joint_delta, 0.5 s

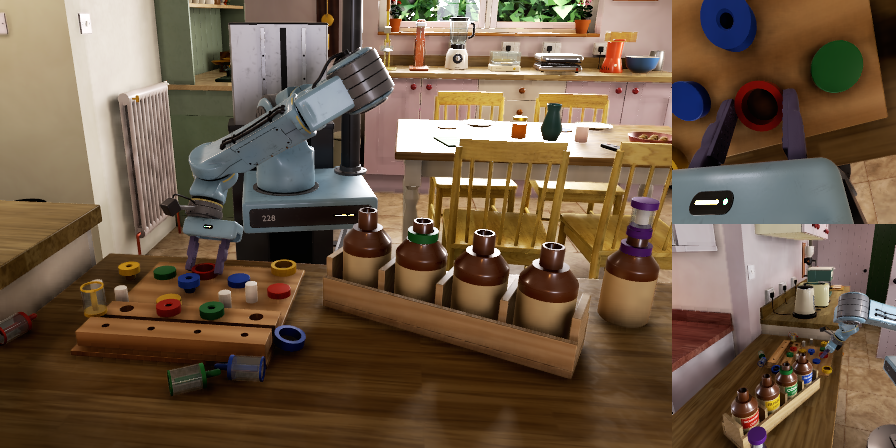R joints -23 70 -66 138 -27 -76 -86, 463 -194 27, 52 -22 -83, -38 -92 0, 46. Torso joints 467. Base. Camera 1453 -63 464, -93 13 -35, 13 99 1

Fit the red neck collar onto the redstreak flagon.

R487484479503472507510496 B500500500
